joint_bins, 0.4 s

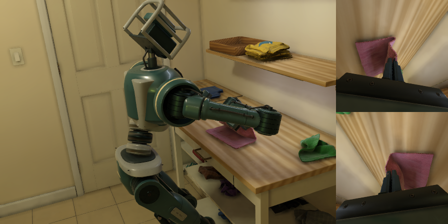R joints 75 38 -95 126 33 -64 -1, 440 -30 873, 57 38 -73, -77 -6 -63, 3. L joints 53 78 -74 140 38 -48 -18, 403 203 881, 61 -34 -71, 77 5 64, 3. Torso joints 348. Base. Camera -376 -1358 1524, 30 89 -33, 93 -35 -9

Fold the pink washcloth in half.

119 129 117 137 99 126 139 2 106 132 120 140 76 129 158 7 128 128 128 128
